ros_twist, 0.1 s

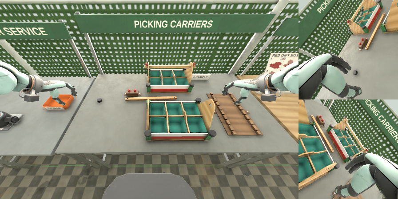R 439 -361 243, 1 0 -100, 94 34 1, 45, tips 13 11 105, 18 68 105, 4 67 105. L 442 358 238, 0 0 -100, -94 34 0, 45, tips 13 -11 105, 18 -68 106, 3 -68 105. Base. Head 0 42. Camera 133 -1 579, 66 0 -75, 0 -100 0

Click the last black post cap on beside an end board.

right_twist: {linear: {x: 0.000, y: 0.000, z: 0.000}, angular: {x: 0.00, y: 0.00, z: 0.00}}
right_gripper: {position: 0.045}
right_thumb: {thumb_x: 0.000, thumb_y: 0.000, thumb_z: 0.000}
right_index: {index_x: 0.000, index_y: 0.000, index_z: 0.000}
right_middle: {middle_x: 0.000, middle_y: 0.000, middle_z: 0.000}
left_twist: {linear: {x: 0.141, y: 0.008, z: -0.112}, angular: {x: 0.00, y: 0.00, z: 0.00}}
left_gripper: {position: 0.047}
left_thumb: {thumb_x: 0.000, thumb_y: 0.000, thumb_z: 0.000}
left_index: {index_x: 0.000, index_y: 0.000, index_z: 0.000}
left_middle: {middle_x: 0.000, middle_y: 0.000, middle_z: 0.000}
cmd_vel: {linear: {x: 0.000, y: 0.000}, angular: {z: 0.00}}
head: {pan: 0.00, tilt: 0.00}
